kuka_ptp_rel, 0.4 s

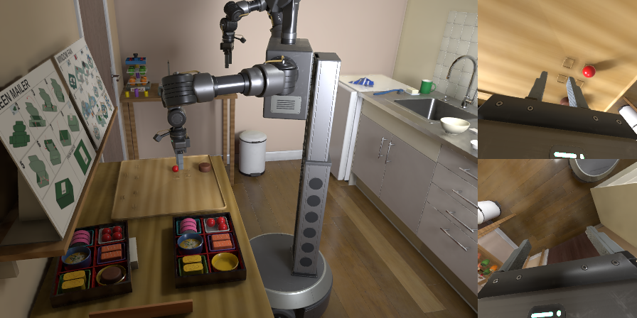R joints -8 127 11 122 -69 31 135, 365 -483 348, 0 0 -100, 0 100 0, 110. L joints 91 38 -111 113 -70 -6 7, 459 263 81, -1 0 -100, 40 -92 0, 39. Torso joints 816. Base. Camera 79 1567 753, 9 -90 -43, -99 -11 2

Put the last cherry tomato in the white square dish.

R: PTP_REL {A1 0.03, A2 0.07, A3 0.11, A4 0.16, A5 0.02, A6 0.03, A7 0.21}
L: PTP_REL {A1 -1.20, A2 -8.96, A3 1.87, A4 -8.92, A5 -0.54, A6 2.27, A7 1.45}
